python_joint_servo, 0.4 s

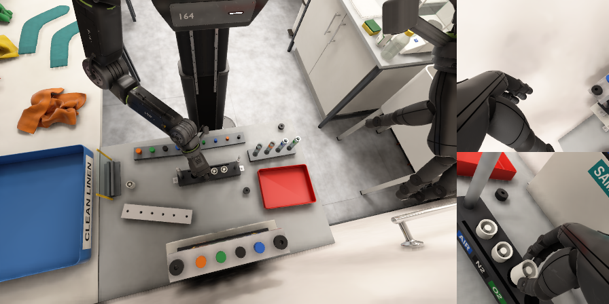R joints -3 24 -45 99 -7 -45 36, 371 -76 60, 3 1 -100, 94 34 3, 18, tips 12 23 104, 20 54 106, 6 55 105, -8 35 47, -18 35 43. L joints 133 41 -115 104 89 -68 62, 547 157 595, 0 0 -100, -100 0 0, 81, tips 13 10 103, 18 -89 104, 3 -90 105, -11 -90 102, -24 -88 86. Torso joints 927. Base. Camera 591 -86 829, -34 14 -93, 20 98 8
right.servo_j([-0.056, 0.422, -0.782, 1.719, -0.125, -0.790, 0.631])
right.gripper.move(0.018)
right.move_thumb(0.012, 0.023, 0.104)
right.move_index(0.020, 0.054, 0.106)
right.move_middle(0.006, 0.055, 0.105)
right.move_ring(-0.008, 0.035, 0.047)
right.move_little(-0.018, 0.035, 0.043)
left.servo_j([2.321, 0.722, -2.011, 1.814, 1.559, -1.192, 1.077])
left.gripper.move(0.081)
left.move_thumb(0.013, 0.010, 0.103)
left.move_index(0.018, -0.089, 0.104)
left.move_middle(0.003, -0.090, 0.105)
left.move_ring(-0.011, -0.090, 0.102)
left.move_little(-0.024, -0.088, 0.086)
torso.move(0.927)
base.move(0.000, 0.000, 0.000)

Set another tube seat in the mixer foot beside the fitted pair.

right.servo_j([-0.048, 0.415, -0.784, 1.672, -0.107, -0.752, 0.630])
right.gripper.move(0.004)
right.move_thumb(0.013, 0.042, 0.098)
right.move_index(0.018, 0.045, 0.103)
right.move_middle(0.005, 0.046, 0.102)
right.move_ring(-0.008, 0.035, 0.048)
